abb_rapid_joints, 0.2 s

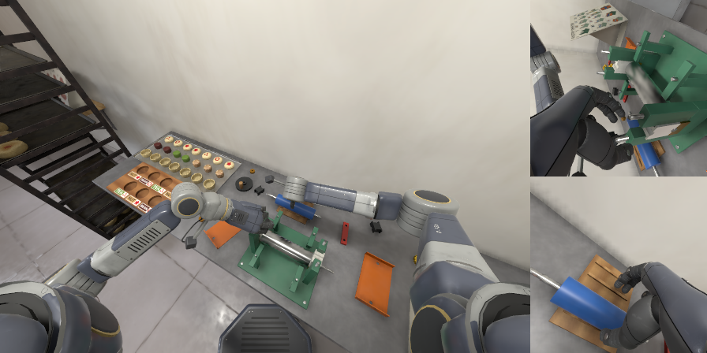R joints 29 67 -103 87 29 -81 99, 540 -130 909, 0 0 -100, 88 -47 0, 65, tips 15 7 124, 24 87 126, 6 87 125, -10 40 66, -21 39 59. L joints 59 49 -90 117 76 -62 -82, 384 22 1021, 53 -31 -79, 50 87 -1, 41, tips 15 -19 124, 24 -75 125, 6 -74 125, -10 -41 64, -22 -39 57. Torso joints 670. Base. Head 0 48. Camera 113 1 1529, 67 0 -75, 0 -100 0
T_ROB_R: MoveAbsJ [28.7,67.0,-102.9,86.8,29.3,-80.6,99.3], vmax, fine, tool0;
T_ROB_R: g_MoveTo 65.1;
T_ROB_R: Set_thumb [15.1,6.9,124.3];
T_ROB_R: Set_index [23.6,87.3,125.9];
T_ROB_R: Set_middle [6.0,86.7,125.3];
T_ROB_R: Set_ring [-9.8,40.1,66.0];
T_ROB_R: Set_little [-21.2,39.0,59.5];
T_ROB_L: MoveAbsJ [58.6,48.7,-90.3,117.5,76.2,-62.2,-82.1], vmax, fine, tool0;
T_ROB_L: g_MoveTo 40.5;
T_ROB_L: Set_thumb [14.6,-18.8,123.8];
T_ROB_L: Set_index [23.8,-74.6,125.0];
T_ROB_L: Set_middle [6.0,-74.1,125.1];
T_ROB_L: Set_ring [-9.9,-40.6,64.3];
T_ROB_L: Set_little [-21.5,-39.3,56.8];
Set_torso [670.2];
Set_base [0.0,0.0,0.0];
Set_head [0.1,48.1];

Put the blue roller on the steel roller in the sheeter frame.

T_ROB_R: MoveAbsJ [28.2,66.4,-103.3,85.6,28.9,-80.1,99.8], vmax, fine, tool0;
T_ROB_R: g_MoveTo 65.7;
T_ROB_R: Set_thumb [15.2,6.6,123.9];
T_ROB_R: Set_index [23.6,87.6,125.9];
T_ROB_R: Set_middle [6.0,87.0,125.3];
T_ROB_R: Set_ring [-9.7,40.3,65.6];
T_ROB_R: Set_little [-20.7,38.9,58.9];
T_ROB_L: MoveAbsJ [58.7,48.6,-90.4,117.4,76.3,-62.2,-82.4], vmax, fine, tool0;
T_ROB_L: g_MoveTo 41.1;
T_ROB_L: Set_thumb [14.8,-18.5,123.8];
T_ROB_L: Set_index [23.8,-74.3,125.0];
T_ROB_L: Set_middle [6.0,-74.2,125.1];
T_ROB_L: Set_ring [-9.9,-40.8,65.7];
T_ROB_L: Set_little [-21.4,-39.4,59.1];
